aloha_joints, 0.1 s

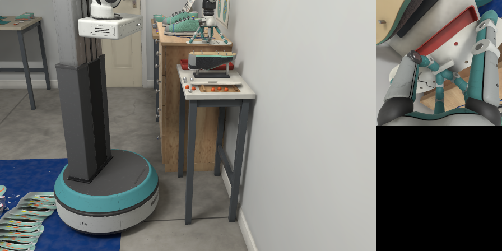R joints -46 43 89 -3 49 -62, 488 426 975, 2 -5 -100, -33 94 -5, 10, tips 0 -13 132, 104 -33 137, 6 11 131, -6 11 132, -105 -34 136. Torso joints 772. Camera 830 -1531 1379, -20 88 -43, 97 23 3
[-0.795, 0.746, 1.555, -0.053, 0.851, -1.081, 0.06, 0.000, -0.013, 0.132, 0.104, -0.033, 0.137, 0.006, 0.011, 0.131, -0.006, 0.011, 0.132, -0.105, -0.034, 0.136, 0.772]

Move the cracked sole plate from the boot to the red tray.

[-0.821, 0.830, 1.513, -0.049, 0.808, -1.056, 0.00, 0.000, 0.001, 0.120, 0.101, -0.033, 0.140, 0.005, -0.001, 0.123, -0.004, -0.002, 0.122, -0.099, -0.033, 0.140, 0.772]
